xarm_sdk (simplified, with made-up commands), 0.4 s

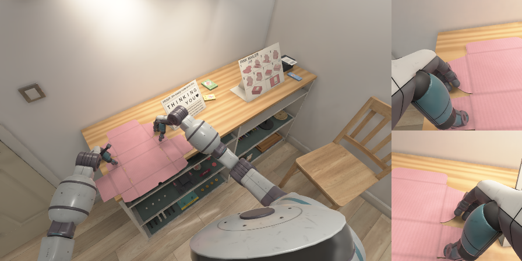R 934 -146 884, 2 39 -92, 98 -20 -6, 66, tips 22 15 153, 30 101 155, 6 101 155. L 937 157 878, 3 -39 -92, -97 -23 6, 56, tips 21 -20 153, 30 -96 155, 6 -96 154. Base. Camera 137 139 1839, 54 -38 -75, -59 -81 -1
right.set_servo_cartesian([934.1, -146.4, 884.0, -176.2, -22.8, 76.9])
right.set_gripper_position(471)
right.move_thumb(21.6, 14.8, 153.5)
right.move_index(29.6, 101.1, 154.7)
right.move_middle(5.9, 101.2, 154.5)
left.set_servo_cartesian([937.4, 156.6, 878.4, 176.1, -22.9, -75.2])
left.set_gripper_position(399)
left.move_thumb(21.4, -19.9, 153.3)
left.move_index(29.7, -96.0, 154.7)
left.move_middle(6.0, -96.2, 153.9)
base.move(0.0, 0.0, 0.0)

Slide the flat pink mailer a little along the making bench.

right.set_servo_cartesian([934.8, -146.9, 873.3, -176.2, -22.8, 76.9])
right.move_thumb(21.6, 15.3, 153.5)
right.move_index(29.6, 100.9, 154.7)
right.move_middle(5.9, 100.5, 154.5)
left.set_servo_cartesian([937.2, 155.8, 868.5, 176.1, -22.9, -75.2])
left.set_gripper_position(402)
left.move_thumb(21.5, -20.0, 153.3)
left.move_index(29.7, -96.2, 154.7)
left.move_middle(6.0, -96.3, 154.5)
